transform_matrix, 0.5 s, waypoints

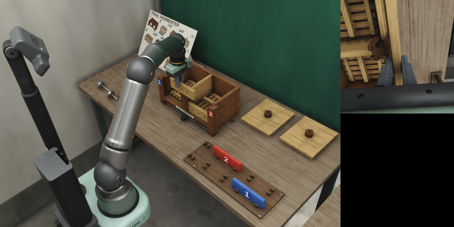R 584 219 231, 0 0 -100, -100 1 0, 14. Base. Camera -275 -809 1234, 45 60 -66, 74 -66 -9
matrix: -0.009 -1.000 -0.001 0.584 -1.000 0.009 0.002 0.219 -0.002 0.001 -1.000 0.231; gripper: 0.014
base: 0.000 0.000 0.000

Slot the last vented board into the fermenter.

matrix: 0.000 -1.000 -0.001 0.619 -1.000 0.000 0.001 0.322 -0.001 0.001 -1.000 0.245; gripper: 0.000
base: 0.000 0.001 0.000
